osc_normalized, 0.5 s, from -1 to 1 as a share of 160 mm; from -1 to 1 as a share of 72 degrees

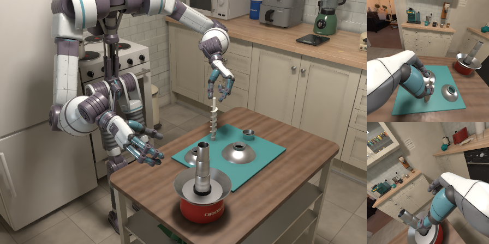R 760 -326 297, 55 69 -46, 78 -62 0, 100, tips 21 -3 153, 30 118 155, 6 118 155. L 536 171 231, 15 -59 -80, -96 -26 1, 17, tips 21 -32 153, 23 -84 155, 9 -54 93. Base. Camera 1543 -893 929, -66 57 -49, 66 75 -1

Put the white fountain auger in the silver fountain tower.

[0.001, 0.000, 0.003, 0.000, 0.000, 0.000, -0.68, 0.000, 0.000, 0.000, 0.000, 0.000, 0.000, 0.000, 0.000, 0.000, 0.008, -0.026, -0.034, 0.000, 0.000, 0.000, 0.80, 0.037, -0.035, 0.003, 0.013, 0.026, 0.000, 0.000, 0.000, 0.000, 0.000, 0.000, 0.000]
